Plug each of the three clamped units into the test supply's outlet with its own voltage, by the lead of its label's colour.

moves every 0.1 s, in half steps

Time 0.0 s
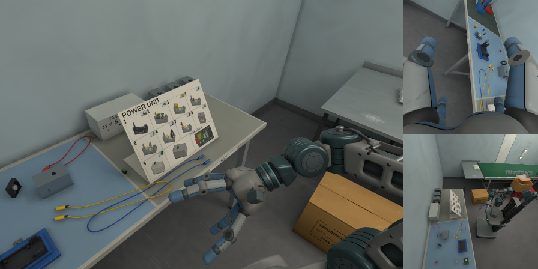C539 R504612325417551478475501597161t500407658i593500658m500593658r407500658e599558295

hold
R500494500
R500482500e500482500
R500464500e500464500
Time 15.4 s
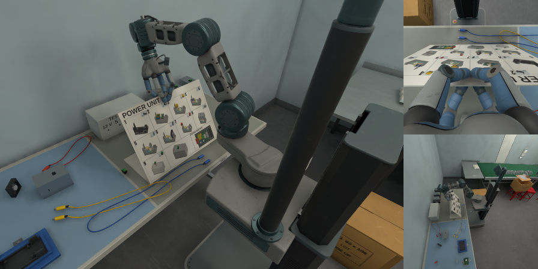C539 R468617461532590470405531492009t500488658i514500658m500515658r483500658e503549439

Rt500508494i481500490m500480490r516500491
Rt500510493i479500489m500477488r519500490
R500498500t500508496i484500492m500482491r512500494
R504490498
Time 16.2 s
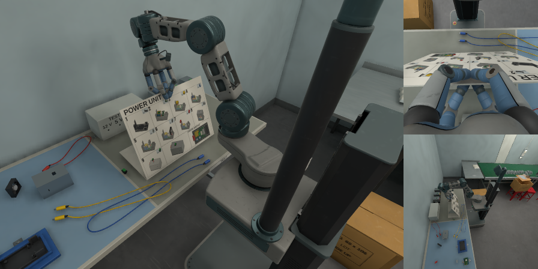C539 R470613460532590470405531493005t500489656i511500657m500512658r487500656e508547438

R555448506498504500500t500511493i478500486m500478486r516500490
R568460519498504500500t500512493i477500485m500477486r517500490
R571474531
R571488539500504498500
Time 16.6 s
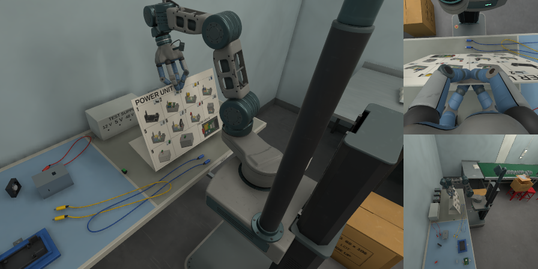C539 R484603463530590469405530496004t500489656i511500657m500512657r488500656e520543439

R571494541500504498500
R574498542500504498500
R574498542500504500500
R572498543
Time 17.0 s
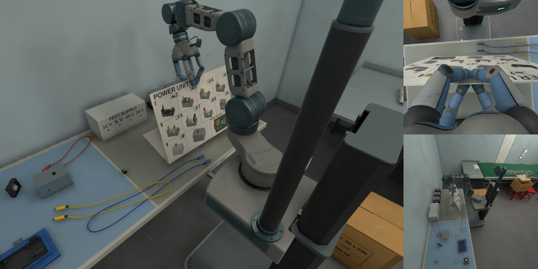C539 R499603472529590468405531499004t500489656i511500657m500512657r488500656e531542442

R570498543500502500500
R572498543500504498500m501478486r516501491
R572500543
R572498543500504500500
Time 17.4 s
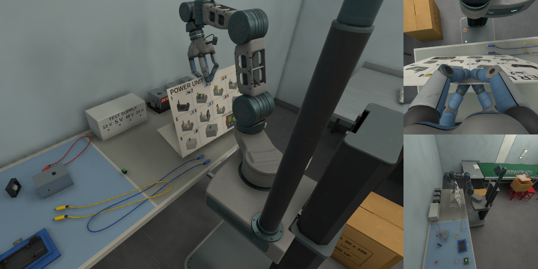C539 R514603481529590467405531501004t500489656i511500657m500512657r488500656e540542446

R572498543500504500500
R572498543
R572500543500502498500i476501484m501478486r515501491
R571498541500504498500
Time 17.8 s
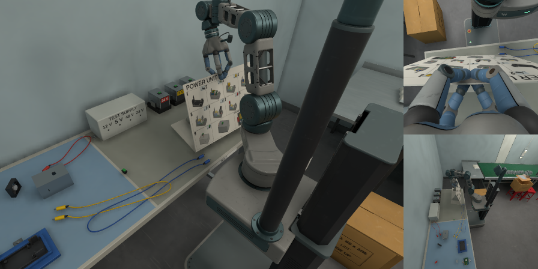C539 R529603490528590467405531503004t500489656i511500657m500512657r487500656e548543451

R571498541500504500500
R572498543500504500500
R572502545
R568508545500504500500i476501484m501478486r515501492
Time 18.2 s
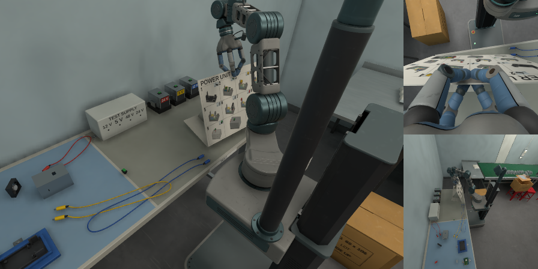C539 R544603499527590466405531505004t500489656i511500657m500512657r487500656e556545457

R564516543i476501484m501478486r515501492
R547528538500504498500i476501484m501478486r515501492
R529536532i476501484m501478486r515501492
R510540523500502500500i476501484m501478487r515501492
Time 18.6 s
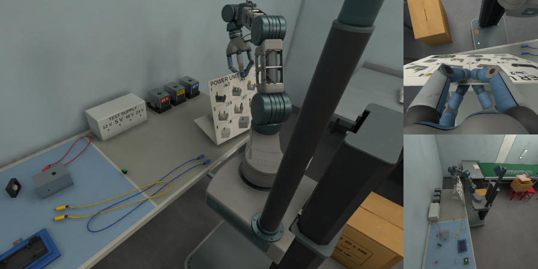C539 R554609507526590464405531508004t500489656i511500657m500512657r487500656e561549464

R497536516502502500500i476501484m501478486r515501492
R489530517i475501484m502478486r515501492
R483524519i476501484m502478486r515501492
R483520519i476501484m502478486r515501492
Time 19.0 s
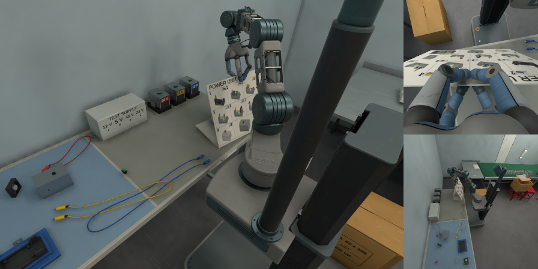C539 R553615511526590465405531509004t500489656i511500657m500512657r487500656e561553469

R487514515i476501484m502478486r515501492
R493506509i476501484m502478486r515501492
Ri476501484m502478486r515501492
Ri475501483m502478486r515501491
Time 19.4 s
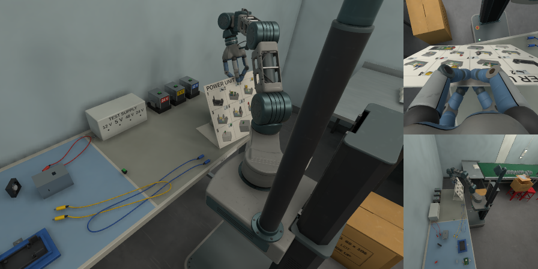C539 R551617513526590465405531509004t500489656i510500657m500512657r487500656e559555472

Rt500511494i475501483m502478486r515501491
Ri475501483m502477486r515501491
Ri475501483m502477486r515501492
Ri475501483m502478486r515501492
R500502500t500505497i487501492m501488493r508501496
Rt500499500i501500500m500499500r500500499
Rt500498500i502500500m500502500r498500500
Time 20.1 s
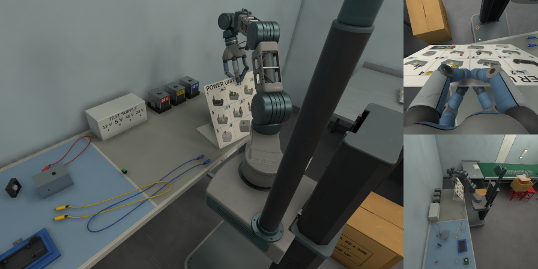C539 R551617513526590465405531509006t500488656i512500657m500513658r487500656e559555472

Rt500496500i504500500m500504500r496500500
Rt500489500i512500500m500512499r489500500
Rt500484501i517500500m500516499r484500501
Rt500489501i513500500m500512500r490500501
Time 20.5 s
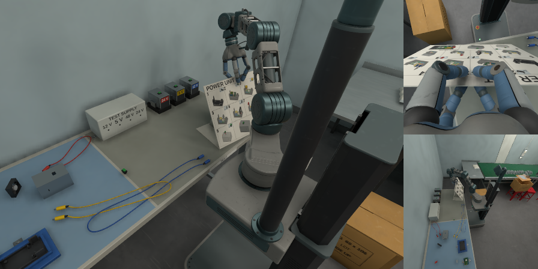C539 R551617513526590465405531509027t500477656i522500657m500523657r477500657e559555472

Ri506500500m500505500r496500501
Ri501500500
Ri499500500m500499500
R498494502500500502500
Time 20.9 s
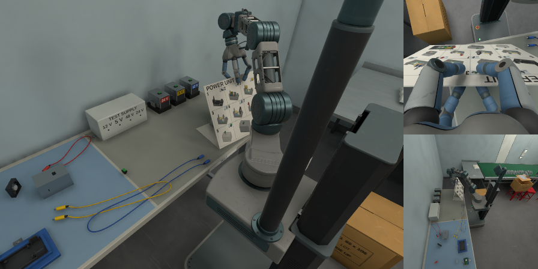C539 R551617513526590465405531509037t500472657i528500657m500528657r472500658e559555472

R494482506502500502500
R491470511506500504500
R487462515508500505500
R487460517508500505500
